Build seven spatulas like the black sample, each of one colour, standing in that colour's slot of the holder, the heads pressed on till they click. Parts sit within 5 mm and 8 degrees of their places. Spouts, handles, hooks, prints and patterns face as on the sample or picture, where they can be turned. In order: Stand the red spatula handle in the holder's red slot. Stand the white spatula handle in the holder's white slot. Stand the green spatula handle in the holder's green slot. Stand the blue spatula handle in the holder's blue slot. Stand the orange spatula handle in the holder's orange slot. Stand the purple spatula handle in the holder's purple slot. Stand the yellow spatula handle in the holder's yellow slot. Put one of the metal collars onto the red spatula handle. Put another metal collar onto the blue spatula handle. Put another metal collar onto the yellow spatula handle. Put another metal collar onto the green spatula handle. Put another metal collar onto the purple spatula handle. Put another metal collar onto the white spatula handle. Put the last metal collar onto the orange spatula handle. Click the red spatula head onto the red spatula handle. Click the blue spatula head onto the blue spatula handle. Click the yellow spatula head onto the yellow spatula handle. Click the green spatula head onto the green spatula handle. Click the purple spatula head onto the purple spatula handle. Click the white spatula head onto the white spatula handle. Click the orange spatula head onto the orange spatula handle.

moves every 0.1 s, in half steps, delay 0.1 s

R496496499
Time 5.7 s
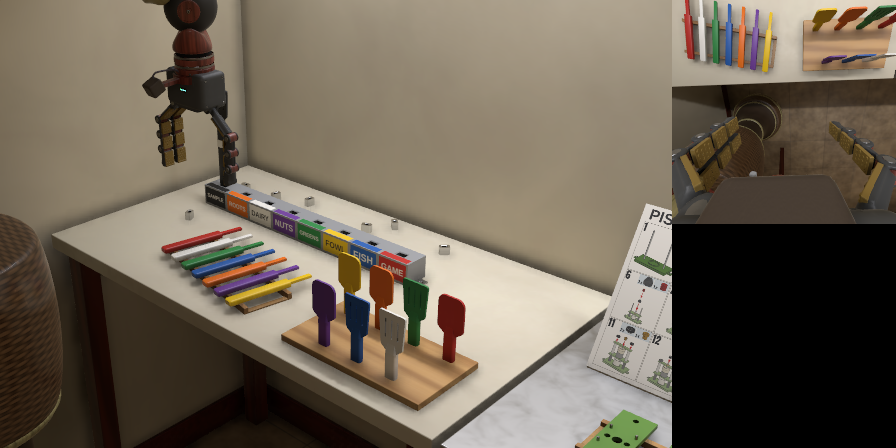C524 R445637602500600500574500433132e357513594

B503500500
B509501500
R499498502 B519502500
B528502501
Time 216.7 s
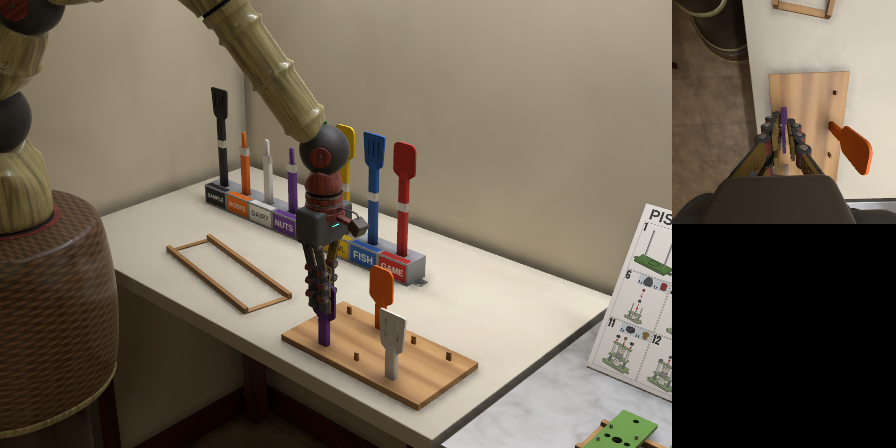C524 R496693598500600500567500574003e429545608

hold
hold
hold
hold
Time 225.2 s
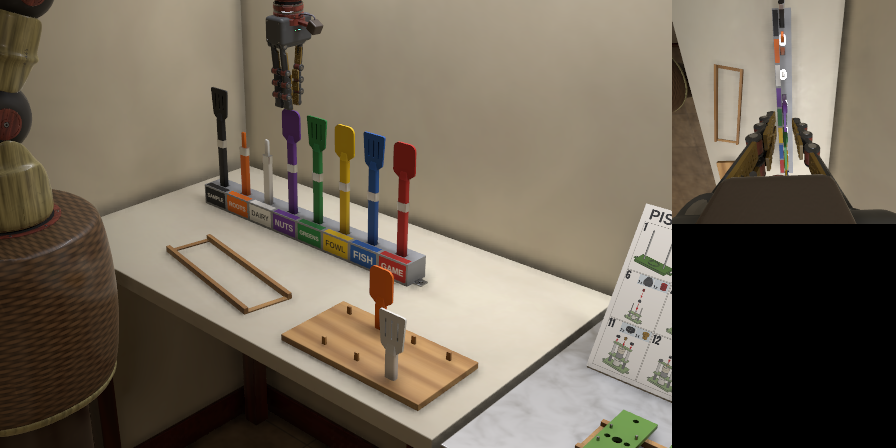C524 R475637723500600501567499575026e401529659

R536500398
R539528378
R543534373
R541536370
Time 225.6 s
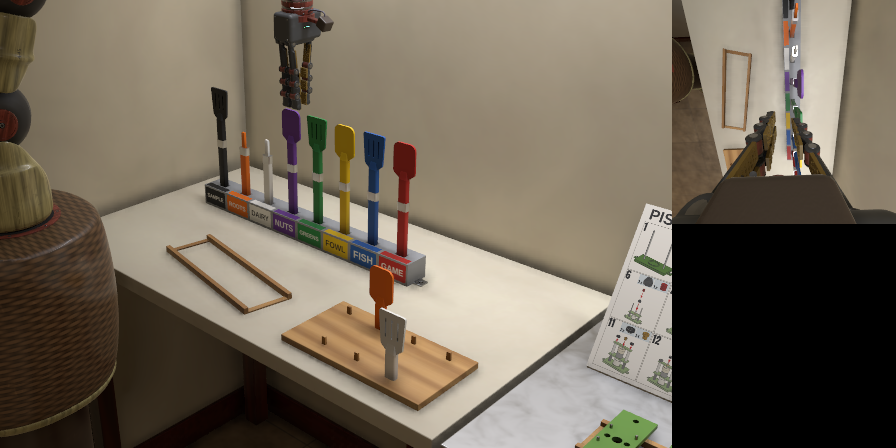C524 R481635704500600501567499575026e401526650

R539536370498500499500
R539536370
R539536370
R541536370
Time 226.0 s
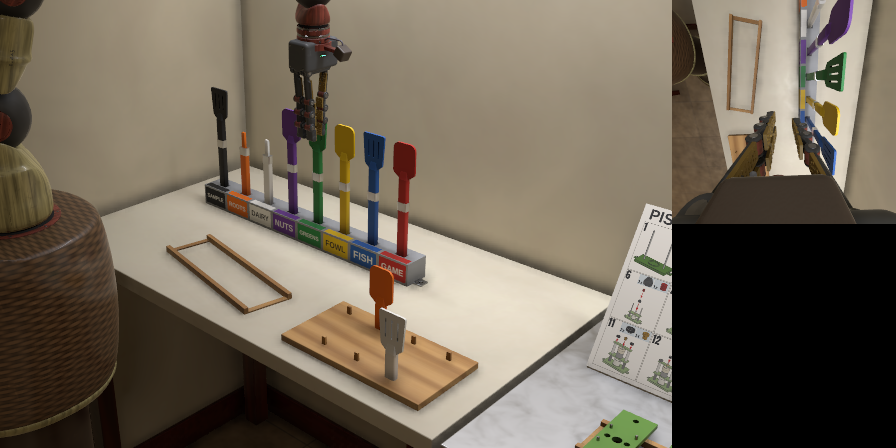C524 R490643678499600501567499575026e405526641

R539536372
R539538372
R539538372
R539536372
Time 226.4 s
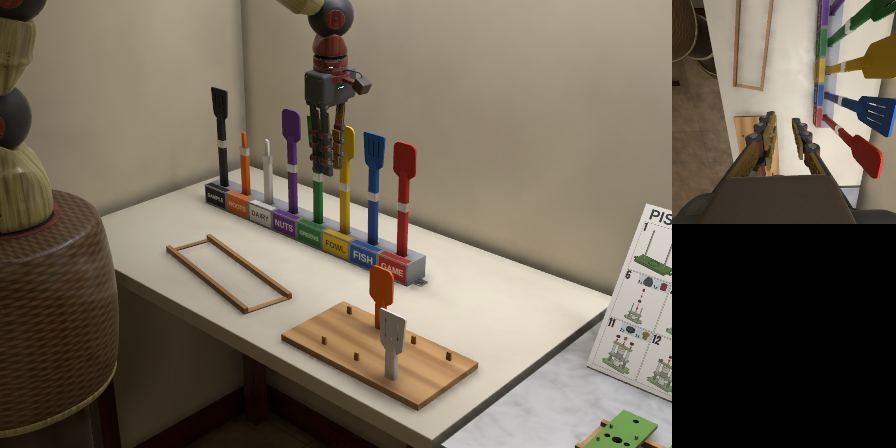C524 R499651651499600501567499575026e412528631

R539536372
R541536370
R539536372
R541536372
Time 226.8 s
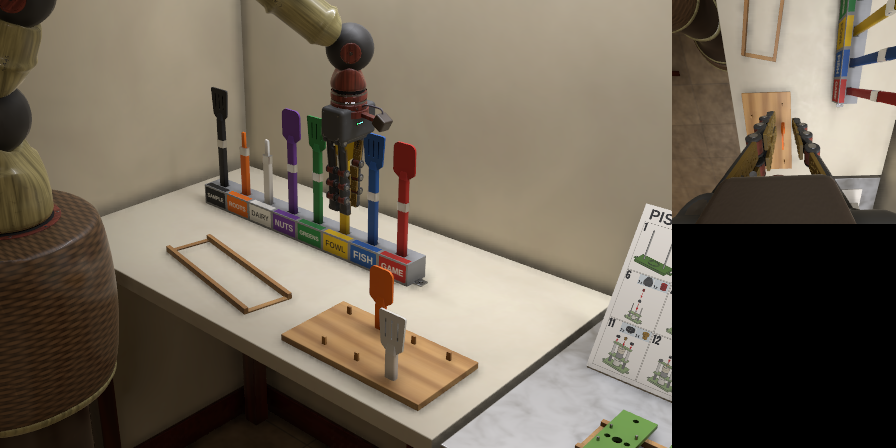C524 R507660625499600501567500575026e420534621

R541536372
R541536372
R539536372
R535534377
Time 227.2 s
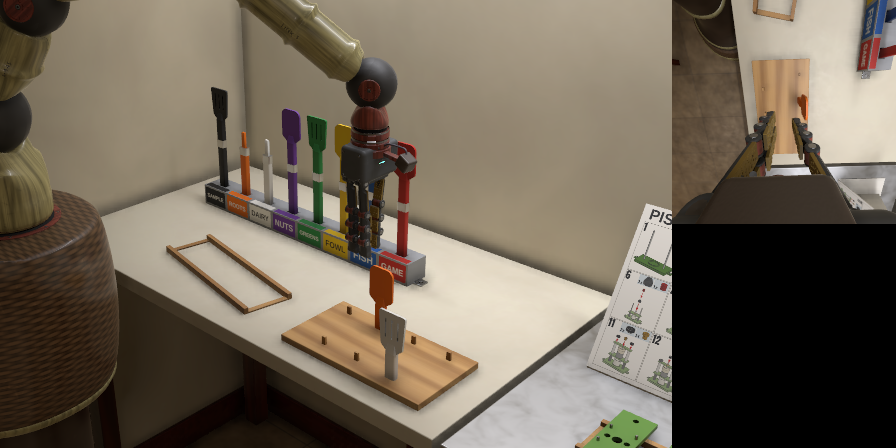C524 R516667599499600501567500575026e429542609

R534532389
R527522414
R518516441
R509506467
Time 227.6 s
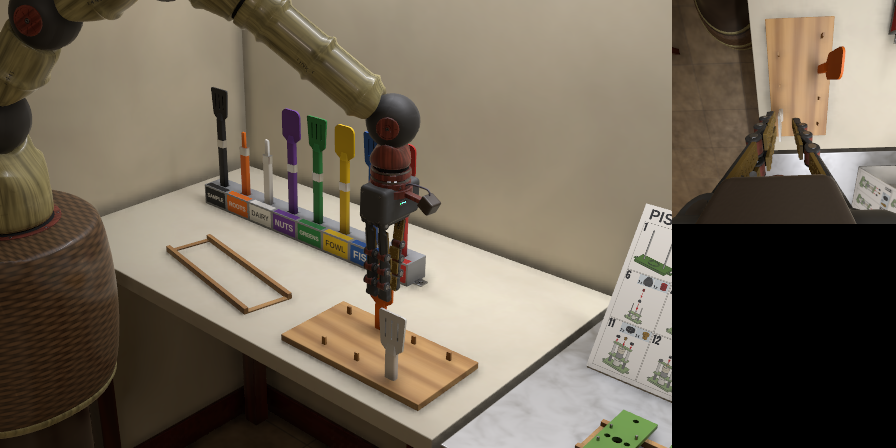C524 R524675574499600501567500575026e437553596

R504502485
hold
R499496498
hold
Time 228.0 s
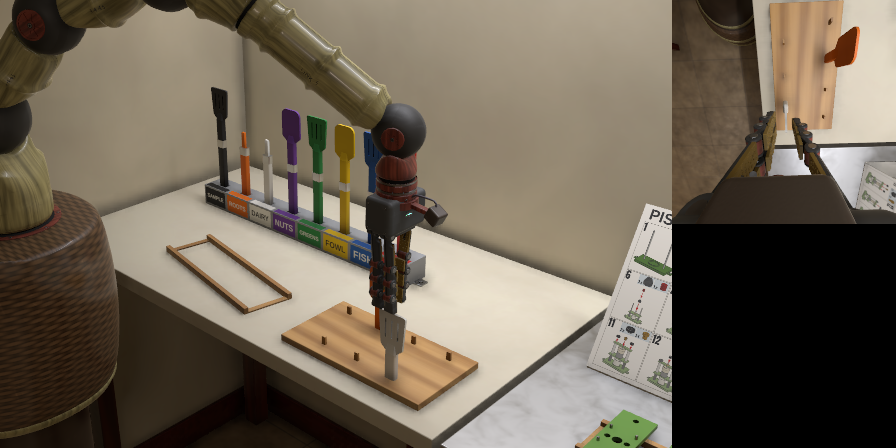C524 R525676571500600500567500575026e438554595

hold
hold
hold
R495496503
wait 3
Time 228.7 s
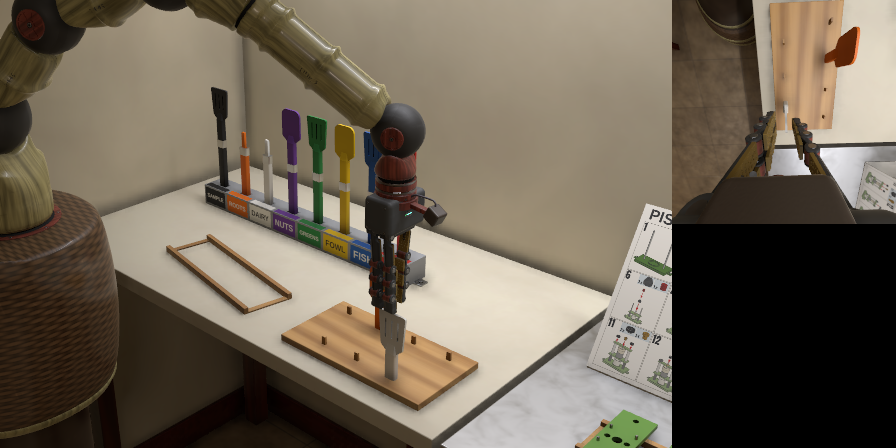C524 R525676571500600500567500575026e438554596

R499510502
R503526503500502500500
R501550504
R499562502
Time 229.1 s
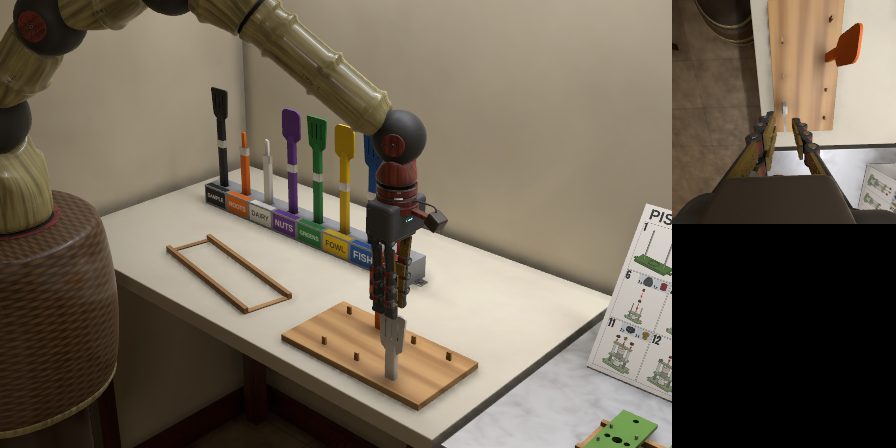C524 R525681572500600500567500574026e440557595

R498560501
R498542499
R496524499
R496512501
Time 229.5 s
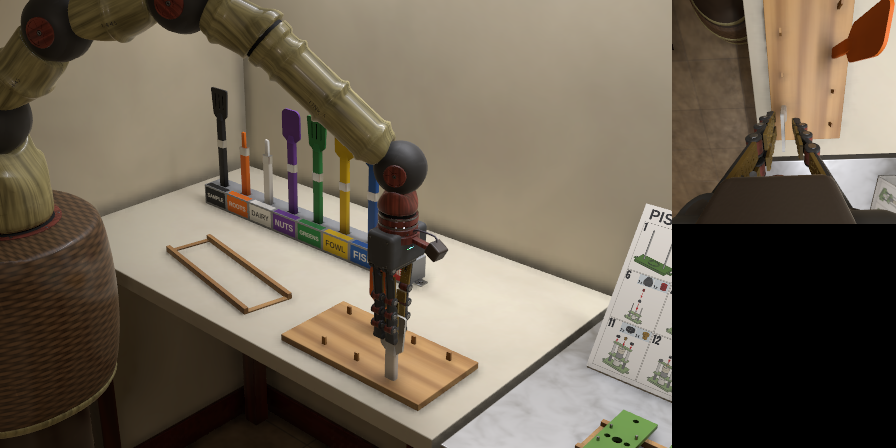C524 R526692572499600500567500574026e443563595

hold
Re514506495
R498496499
R496498499500500500474
